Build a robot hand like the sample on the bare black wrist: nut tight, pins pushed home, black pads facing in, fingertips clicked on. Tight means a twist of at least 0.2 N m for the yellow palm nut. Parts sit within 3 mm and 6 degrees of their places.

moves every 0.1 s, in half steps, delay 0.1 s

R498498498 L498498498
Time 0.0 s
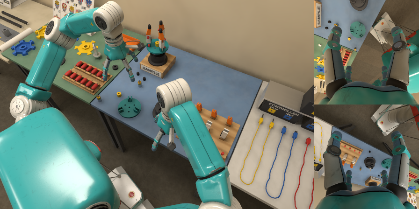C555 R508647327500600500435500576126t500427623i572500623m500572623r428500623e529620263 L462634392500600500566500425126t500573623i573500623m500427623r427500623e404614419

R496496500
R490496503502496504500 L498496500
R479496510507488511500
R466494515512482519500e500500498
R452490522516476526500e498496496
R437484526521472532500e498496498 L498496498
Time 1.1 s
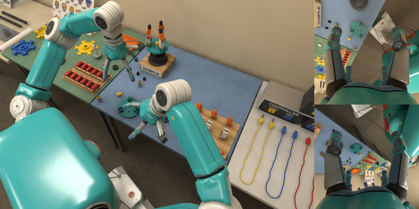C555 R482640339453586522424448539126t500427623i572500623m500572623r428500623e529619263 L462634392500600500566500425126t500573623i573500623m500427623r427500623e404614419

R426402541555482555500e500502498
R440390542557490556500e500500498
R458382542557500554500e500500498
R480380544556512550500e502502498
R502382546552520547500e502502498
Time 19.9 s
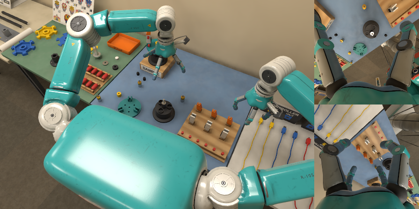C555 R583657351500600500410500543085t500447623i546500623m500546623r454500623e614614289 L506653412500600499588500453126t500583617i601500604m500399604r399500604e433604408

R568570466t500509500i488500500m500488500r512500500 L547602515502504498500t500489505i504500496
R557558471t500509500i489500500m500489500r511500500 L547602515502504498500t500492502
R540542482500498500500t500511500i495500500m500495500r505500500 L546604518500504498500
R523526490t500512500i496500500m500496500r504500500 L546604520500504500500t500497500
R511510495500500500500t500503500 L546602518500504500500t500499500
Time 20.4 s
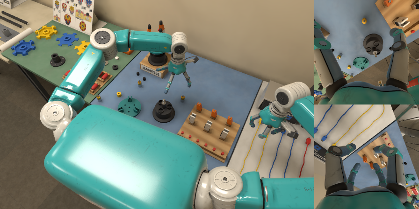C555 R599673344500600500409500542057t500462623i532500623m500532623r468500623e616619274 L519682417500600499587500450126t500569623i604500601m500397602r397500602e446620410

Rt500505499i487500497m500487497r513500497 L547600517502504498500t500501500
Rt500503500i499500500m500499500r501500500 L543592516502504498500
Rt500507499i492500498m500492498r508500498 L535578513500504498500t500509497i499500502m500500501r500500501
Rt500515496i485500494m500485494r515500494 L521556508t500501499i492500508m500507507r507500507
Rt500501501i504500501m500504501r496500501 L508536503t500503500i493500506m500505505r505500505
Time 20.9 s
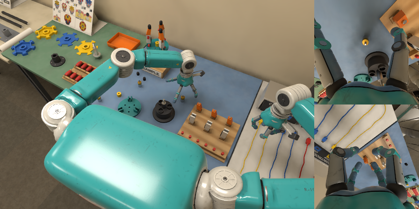C555 R600674344500600500410500543040t500470622i524500622m500524622r476500622e616620273 L530708421500600499585500447126t500573622i602500602m500398603r398500603e461639403

Rt500497501 L502514500502500500500t500496501i487500509m500513509r513500509
Li488500509m500511508r511500508
L500496498t500496501i488500509m500511508r511500508
Lt500499501i489500508m500511507r511500507
Li485500509m500510507r510500507
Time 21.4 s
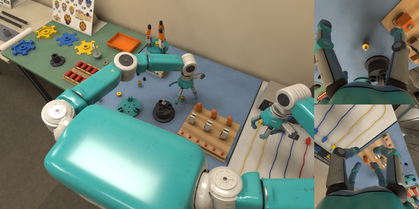C555 R600674344500600500410500543045t500470623i529500623m500529623r471500623e616620273 L531712421500600500585500447126t500570623i587500614m500412613r412500613e463642402

Li485500507m500514508r514500508
Lt500498500i485500504m500513506r513500506
Li488500502m500514504r514500504
Lt500498499i488500500m500512501r512500501
Lt500498500i489500500m500512500r512500500
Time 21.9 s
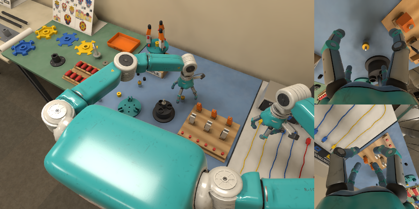C555 R600674344500600500410500543046t500470623i529500623m500529623r471500623e616620273 L531712421500600500585500447125t500568624i566500623m500430623r430500623e463642402

L498494498t500497500i489500500m500511500r511500500
L498492498t500491500i489500500m500511500r511500500
Lt500490500i489500500m500511500r511500500
Lt500490500i489500500m500511500r511500500
Lt500492500i489500500m500511500r511500500
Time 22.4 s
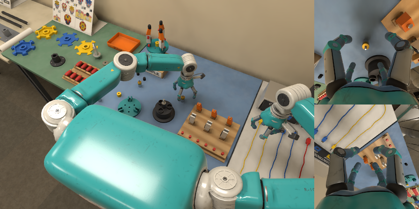C555 R600674344500600500410500543046t500470623i529500623m500529623r471500623e616620273 L530711421500600500585500447099t500559623i550500623m500447623r447500623e463642402

Lt500492500i488500500m500511500r511500500
Lt500491500i488500500m500512500r512500500
Lt500491500i489500500m500512500r512500500
Lt500491500i494500500m500511500r511500500
Lt500489500i496500500m500506500r506500500
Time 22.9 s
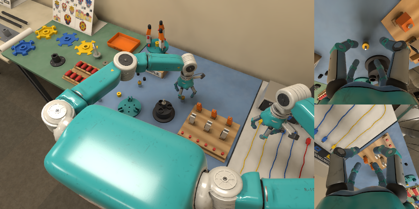C555 R600674344500600500410500543046t500470623i529500623m500529623r471500623e616620273 L530711421500600500585500447066t500545624i533500624m500465624r465500624e463642402

Lt500488500m500504500r504500500
Lt500495499i492500498m500508498r508500498
Lt500487496i479500492m500521492r521500492
Lt500497499i498500499m500502499r502500499
L498508500t500498501i506500502m500494502r494500502
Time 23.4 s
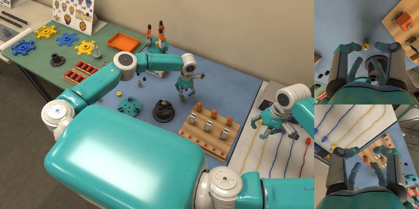C555 R600674344500600500410500543046t500470623i529500623m500529623r471500623e616620273 L530711421500600500585500447035t500529622i519500620m500481620r481500620e463642402

R500496496 L496520502
L496534500
R498498498 L500542500500502498500t500497500i497500500m500503500r503500500
L500538498t500489500i488500500m500512500r512500500
L498526500t500488500
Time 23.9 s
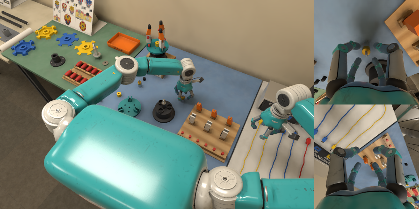C555 R600675343500600500410500543046t500470623i529500623m500529623r471500623e616620273 L530720422500600500584500446042t500528623i527500623m500473623r473500623e463647401

L498512500t500497499i496500499m500504499r504500499
Lt500490495i485500493m500515493r515500493
L500496498t500498499i497500499m500503499r503500499
Lt500490496i486500494m500514494r514500494
Lt500485492i477500486m500522486r523500486
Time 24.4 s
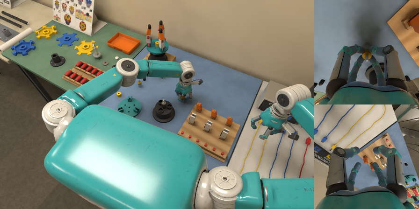C555 R600675343500600500410500543046t500470623i529500623m500529623r471500623e616620273 L530723422500600500584500446019t500517621i516500622m500484622r484500622e463649400

Lt500480488i470500479m500529479r529500479
Lt500481489i471500480m500528481r528500480
Lm500527481
L500494498i472500481m500526482
L500482498i473500481r527500481
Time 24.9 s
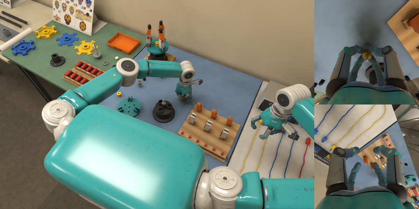C555 R600675343500600500410500543046t500470623i529500623m500529623r471500623e616620273 L530723422500600500584500446016t500515621i514500621m500486621r486500621e463649400

L496466496t500483490i473500482r527500482
L485448487500504500500
L474432473500508500500i474500482m500525483r526500482
L460424458500514500500
L447424443500520502500e438432534
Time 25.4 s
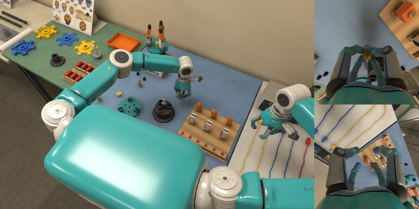C555 R600675344500600500410500543046t500470623i529500623m500529623r471500623e616620273 L526711418501600500582500442016t500515621i514500621m500486621r486500621e458642405

Re500500500 L442426436500522502500e441432527
L442430438500522502500
L451462447498518502500r526500483
L462500458498514500500
L478522476498508500500
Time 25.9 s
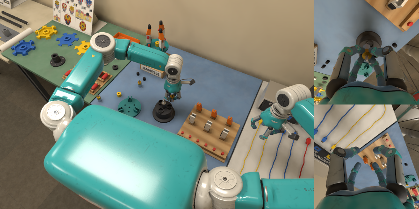C555 R599675343500600500410500543046t500470623i529500623m500529623r471500623e616620273 L512697403500600500570500428016t500515621i515500621m500486621r486500621e443626412

L493524491
L500514498
hold
hold
Lt500484491i474499483m500524484r525499483
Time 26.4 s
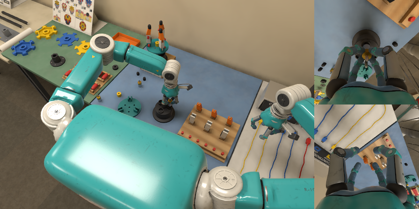C555 R600675343500600500410500543046t500470623i529500623m500529623r471500623e616620273 L511701401500600500568500427016t500515621i515500621m500486621r486500621e442629413

Li474499483r525499483
Li474499483
Lr525499483
hold
hold
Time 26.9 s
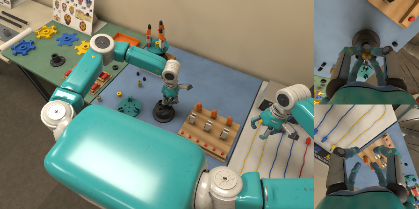C555 R600675343500600500410500543046t500470623i529500623m500529623r471500623e616620273 L511701401500600500568500427016t500515621i515500621m500486621r486500621e442629413

L498498500500500498500
L498502502498500496500
L496508502i475499483r525499484
L498514500
L500514498
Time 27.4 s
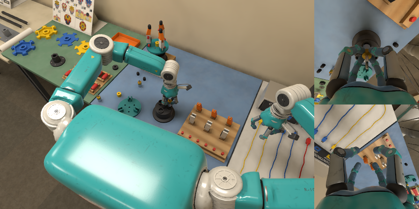C555 R599675343500600500410500543046t500470623i529500623m500529623r471500623e616620273 L510703401502600499568498427016t500515621i515500621m500486621r486500621e441630413

L500512498
L498510500
L498508500
L500506498
L500504498
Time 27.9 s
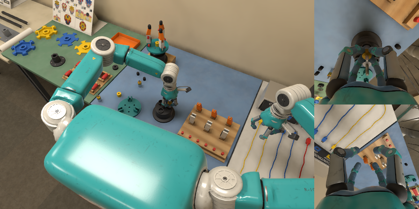C555 R600675343500600500410500543046t500470623i529500623m500529623r471500623e616620273 L510707402502600499568498427016t500515621i515500621m500486621r486500621e441632413

hold
hold
Lt500488493i480499488m500518489r519499489
Lt500496498i493500497m500507497r507500497
Lt500501500i501500500m500499500r499500500
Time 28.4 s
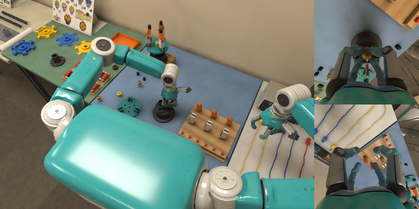C555 R600675343500600500410500543046t500470623i529500623m500529623r471500623e616620273 L510708402502600499568498427016t500516621i515500621m500486621r485500621e441633413

L500494498t500502500i502500500m500498500r498500500
L500480498t500503500i503500500m500497500r497500500
L500462498t500503500
L498438500m500498500r498500500
L496420502i504500500m500496500r496500500
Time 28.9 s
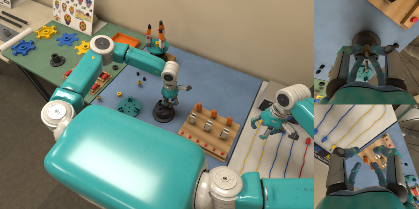C555 R600675343500600500410500543046t500470623i529500623m500529623r471500623e616620273 L510703401502600499568498427024t500520621i518500622m500483621r482500622e441631413

L491414507t500503501i505500501m500495501r495500501
L480420520500498500500t500504501i505500501m500494501r495500501
L460446544500492500500t500504501i504500501r496500501
L441476569500490502500t500504501i504500501m500496501r496500501
L432504580500488502500m500497501
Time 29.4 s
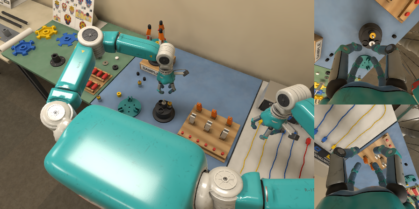C555 R600675343500600500410500543046t500470623i529500623m500529623r471500623e616620273 L504685409502600499570498429034t500524623i524500623m500477622r476500623e433621414

L430522584500486502500t500503500i503500500m500497500r497500500e437508510
L430528584500486500500t500502500m500497500
L428526584502488500500t500502500i503500500m500497500r497500500
L428526584502488502500i502500500
L428528582502488502500t500502500i502500500m500498500r498500500
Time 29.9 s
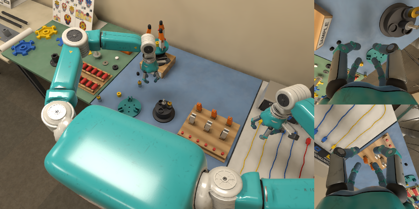C555 R599675343500600500410500543046t500470623i529500623m500529623r471500623e616620273 L485691432501600500578499438042t500528623i527500623m500473623r473500623e416624417

L432534580502488500500
L439542573502488500500i501500500r499500500
L457554550500492502500t500501500i501500500m500499500r499500500
R500496498 L475560530500496500500
L489552511
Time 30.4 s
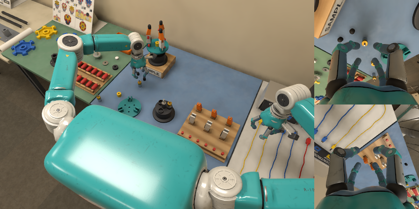C555 R599675343500600500410500543046t500470623i529500623m500529623r471500623e616620273 L469704450500600499584500446045t500529623i529500623m500471623r471500623e408631418

L496534502
L500514498
hold
hold
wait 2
L496508496
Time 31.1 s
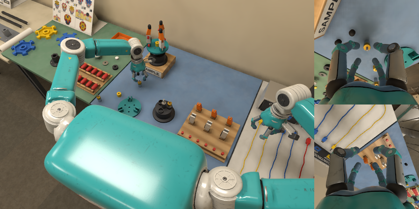C555 R600674343500600500410500543046t500470623i529500623m500529623r471500623e616620273 L469711451500600500584500446046t500530623i529500623m500471623r471500623e408636418

L492522495
L492536495
L498542496t500496500i496500500m500504500r504500500
L500536498502500502500t500488500i488500500m500511500r512500500
L500524500i488500500m500511500
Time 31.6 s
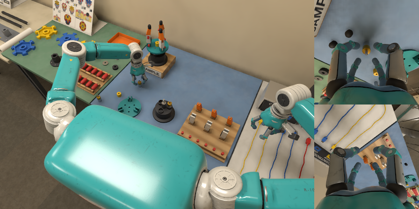C555 R600674343500600500410500543046t500470623i529500623m500529623r471500623e616620273 L468719451500600500584500446045t500529623i529500623m500471623r471500623e408640418

L498512498t500496500i496500500m500504500r504500500
Lt500493497i489500495m500511496r511500495
Lt500497500i497500500m500503500r504500500
L500494500t500494497i490500496m500509496r509500496
Lt500488494i481500490m500518490r518500490
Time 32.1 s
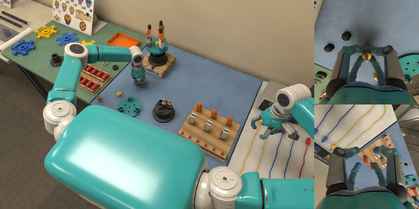C555 R600674343500600500410500543046t500470623i529500623m500529623r471500623e616620273 L467723451499600501584501446020t500517622i516500622m500483622r484500622e409642418

Lt500481488i472500480m500527481r528500480
Lt500483490i474500482m500524484r525500483
Li475500483
L500494498
L500480498
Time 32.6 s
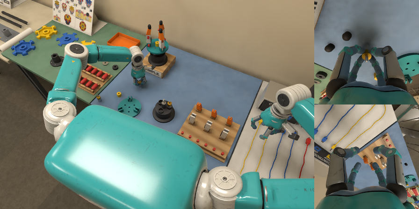C555 R600674343500600500410500543046t500470623i529500623m500529623r471500623e616620273 L468723451499600501584501446016t500515621i514500621m500485621r485500621e409642418

L503462492500498500500
L517450473500494500500e502464500
L535446449500490500500
L551448429500488500500
L560454415498486500500
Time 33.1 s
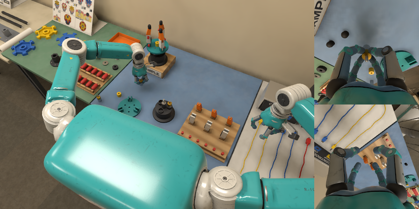C555 R600674343500600500410500543046t500470623i529500623m500529623r471500623e616620273 L472714445499600501586501450016t500514621i515500621m500485621r485500621e409636418

L565456412498484500500
L567458410500482500500
L565458410500482500500
L563460412500484500500
L556472423500486500500
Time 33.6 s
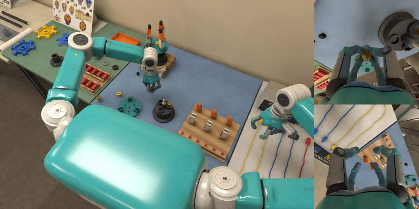C555 R600675343500600500410500543046t500470623i529500623m500529623r471500623e616620273 L489703422500600500593500463016t500515621i515500621m500485621r485500621e420629417

L546488436500488500500
L528506460
L509518485
L500514498
hold
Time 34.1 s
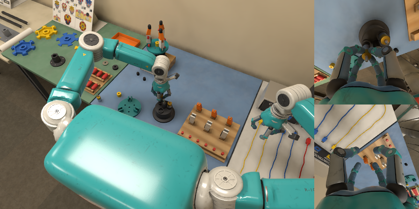C555 R600675343500600500410500543046t500470623i529500623m500529623r471500623e616620273 L499702408500600501596501471016t500515621i515500621m500485621r485500621e431629416

L500496498500498500500
hold
L498496500m500523486
hold
hold
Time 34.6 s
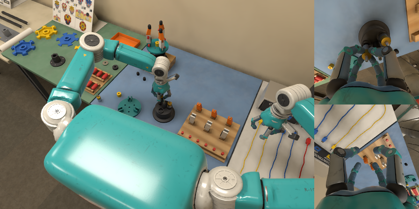C555 R600674343500600500410500543046t500470623i529500623m500529623r471500623e616620273 L500703408500600500596500472016t500515621i515500621m500485621r485500621e431629416

hold
L498498500500500498500
L498500500500500496500
L498504500500500496500
L500508498
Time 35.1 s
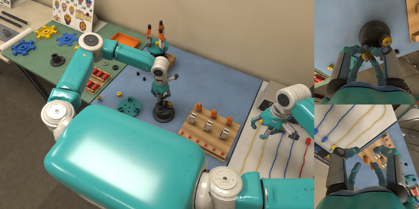C555 R600674343500600500410500543046t500470623i529500623m500529623r471500623e616620273 L499703408501600500596499472016t500515621i515500621m500485621r485500621e430629416

L500510498
L500510498
L498508498
L498506500
L500506500
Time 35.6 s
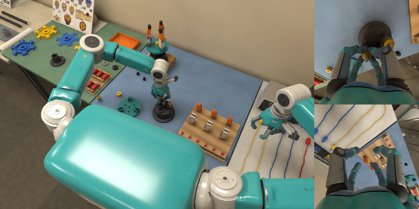C555 R600674343500600500410500543046t500470623i529500623m500529623r471500623e616620273 L499707408502600501596498472016t500515621i515500621m500485621r485500621e430631416

L500506500t500485491m500522487r524500484
Le500498500
hold
hold
hold
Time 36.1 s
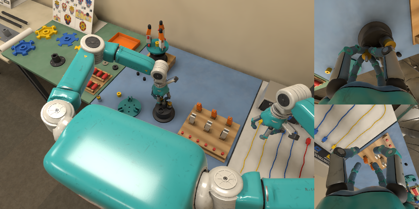C555 R600674343500600500410500543046t500470623i529500623m500529623r471500623e616619273 L499708408502600500596498472016t500515621i514500621m500485621r485500621e430632416

Lt500488493i480500488m500517490r519500489
Lt500496498i493500497m500506497r507500497
Lt500501500i501500500m500499500r499500500
L500494498t500502500i502500500m500498500r498500500
L498478498t500503500i503500500m500497500r497500500
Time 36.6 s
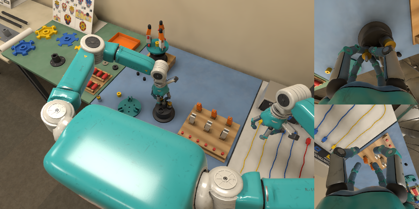C555 R600674343500600500410500543046t500470623i529500623m500529623r471500623e616619273 L499708408502600501596498472019t500516621i516500622m500484621r484500621e430632416

L498456500
L496430500t500502500i502500500m500498500
L486416499500502500500t500503501i504500501m500497501r497500501
L455426506500506500500t500504501i505500501m500496501r496500501
L422448513500508500500t500505501i505500501m500495501r494500501
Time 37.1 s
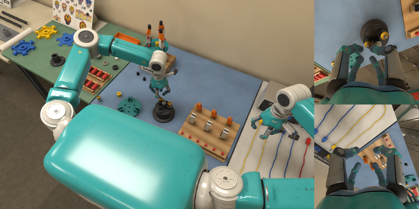C555 R600675343500600500410500543046t500470623i529500623m500529623r471500623e616619273 L497693409502600501596498471026t500520622i520500622m500480622r481500622e427625416

L398484520498508502500t500504501i504500501m500495501r495500501e400482498
L385512521498510502500t500504501i504500501m500496501r496500501
L381526521500512502500m500497501
L379528521500510500500t500503500i503500500m500497500r497500500
L379530523500510500500m500498500r498500500
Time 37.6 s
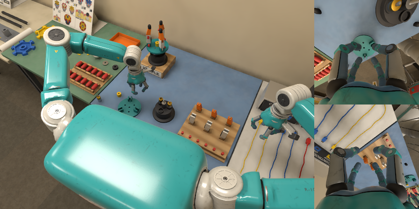C555 R600674343500600500410500543046t500470623i529500623m500529623r471500623e616619273 L468693415501600500592499462038t500526623i525500623m500475623r475500623e400621415

L381528523500510502500t500502500i502500500m500498500r498500500
L381528521500510502500r498500500e404500453
L381528521500512502500t500501500i502500500m500498500r498500500e411498447
L381528521500512500500t500501500e415500442
L383528523500510500500t500502500i502500500m500498500r498500500e425498441
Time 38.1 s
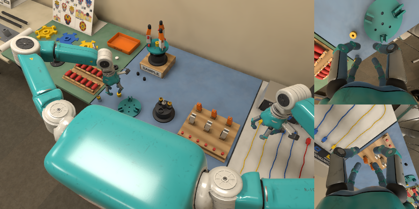C555 R600674343500600500410500543046t500470623i529500623m500529623r471500623e616620273 L435702421501600500588499452042t500528623i528500623m500472623r472500623e372623404

L391526522500510502500
L408524517500508502500t500501500
L441524510
L473524505502502500500
L492514501
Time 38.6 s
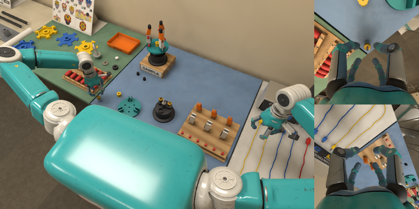C555 R599674343500600500410500543046t500470623i529500623m500529623r471500623e616620273 L412709426500600500585500447046t500530623i529500623m500471623r470500623e357623391

hold
hold
hold
hold
L497506494498500500500
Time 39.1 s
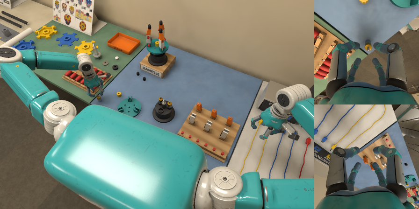C555 R600674343500600500410500543046t500470623i529500623m500529623r471500623e616620273 L411712426500600500584500446046t500530623i529500623m500471623r470500623e357624391

L493518487
L493534491
L498544496t500496500i496500500m500504500r504500500
L500538498t500488500i488500500m500511500r512500500
L500526500t500488500i488500500m500511500
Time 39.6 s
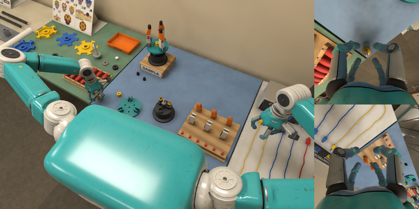C555 R600674343500600500410500543046t500470623i529500623m500529623r471500623e616620273 L410720424500600499584500446042t500528623i528500623m500472623r472500623e358626393

L498512500t500497499i496500499m500503499r503500499
Lt500490496i485500494m500515494r515500494
Lt500498499i497500499m500502499r503500499
L500496498t500490496i486500494m500513495r514500494
Lt500485492i479500487m500519489r521500488
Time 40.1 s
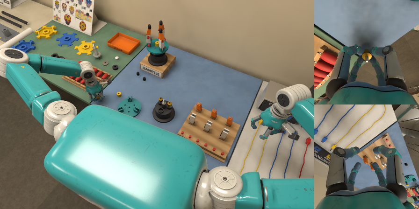C555 R600674343500600500410500543046t500470623i529500623m500529623r471500623e616620273 L410723424500600500584500446019t500517622i516500622m500484621r484500622e359628394

Lt500482490i475500483m500524485r525500484
Li475500484
hold
L500492500
L500478500
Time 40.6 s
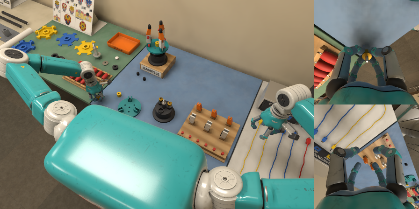C555 R600674343500600500410500543046t500470623i529500623m500529623r471500623e616620273 L410723424500600499584500446016t500515621i514500621m500486620r485500621e359628394

L502458498
L511434495500504500500
L525418490500508500500
L554424481500514500500
L583436472500520500500i477500485m500521487r523500486e533484529
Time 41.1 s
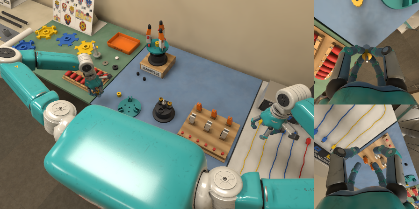C555 R599674343500600500410500543046t500470623i529500623m500529623r471500623e616620273 L414708423500600500582500443016t500515621i514500621m500486620r485500621e357624391

L602452466500526500500e556490550
L610462462500528500500e569496559
L612466462500528500500e582500562
L614468463500528500500e591498559
L614468461500528500500e599498554
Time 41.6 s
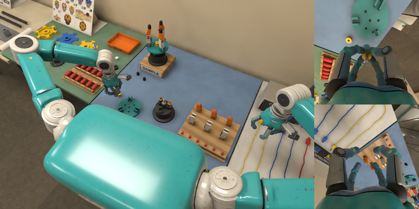C555 R600674343500600500410500543046t500470623i529500623m500529623r471500623e616619273 L440698415500600500568500426016t500515621i514500621m500486620r485500621e372621404

L614468461500528500500e606494546
L612468462500528500500e611490537
L612468462500528498500e616490525
L614468463500528498500
L612470462500528500500
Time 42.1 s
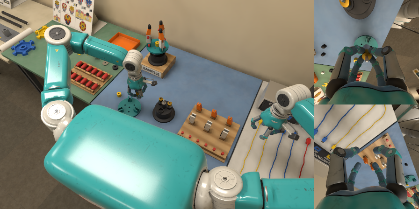C555 R600675343500600500410500543046t500470623i529500623m500529623r471500623e616620273 L475690403500600500543500410016t500515621i514500621m500486620r485500621e402620415

L606490464500528500500
L594518467500524498500
L562548478500516498500
L531566489500508498500e544536498
L511560495
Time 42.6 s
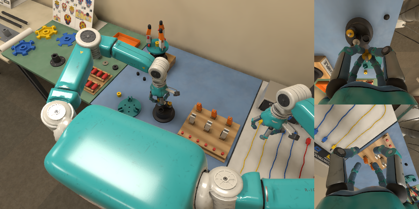C555 R600675343500600500410500543046t500470623i529500623m500529623r471500623e616620273 L498695396500600500524500403016t500515621i514500621m500486620r485500621e430624415

L502538498
L498518500500500500500
hold
L498496498
hold
